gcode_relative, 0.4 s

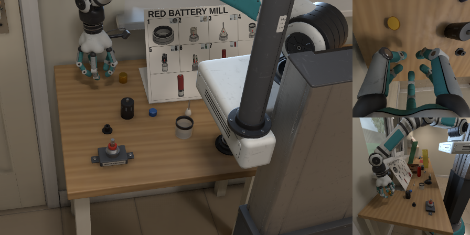R 605 358 82, -11 -6 -99, -53 85 0, 43, tips 0 -30 146, 29 -9 147, 17 24 146, -18 24 147, -28 -9 146. Base. Camera -730 631 1149, 68 -28 -68, -32 -95 8

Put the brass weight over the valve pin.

G91 G1 X31.5 Y-59.5 Z-24.4 A2.4 B-2.4 C11.4 S43.4
